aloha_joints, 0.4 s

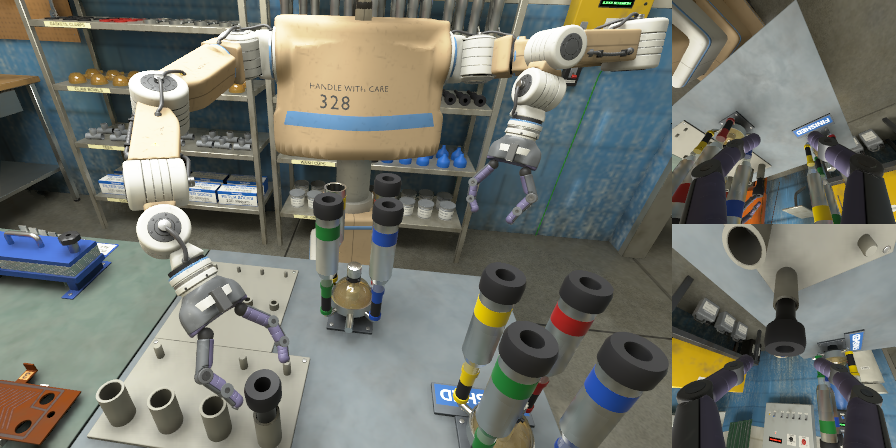R joints 83 24 -105 47 -28 23 -14, 638 -184 911, 45 55 -71, -77 64 0, 70, tips 0 -43 145, 0 43 147. L joints 110 57 -98 139 -72 -2 43, 343 249 1001, 27 -22 -94, 65 76 0, 54, tips 0 36 146, 0 -35 147. Torso joints 523. Base. Camera 950 -104 1357, -84 5 -54, 4 100 3
[1.917, 0.990, -1.714, 2.417, -1.261, -0.027, 0.743, 0.43, 0.000, 0.036, 0.146, 0.000, -0.035, 0.147, 1.442, 0.425, -1.827, 0.823, -0.482, 0.394, -0.241, 0.55, 0.000, -0.043, 0.145, 0.000, 0.043, 0.147, 0.523, 0.000, 0.000, 0.000]

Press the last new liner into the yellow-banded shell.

[1.916, 0.989, -1.715, 2.416, -1.261, -0.027, 0.741, 0.43, 0.000, 0.036, 0.145, 0.000, -0.036, 0.147, 1.424, 0.417, -1.828, 0.807, -0.469, 0.392, -0.246, 0.50, 0.000, -0.037, 0.146, 0.000, 0.038, 0.147, 0.523, 0.000, 0.000, 0.000]
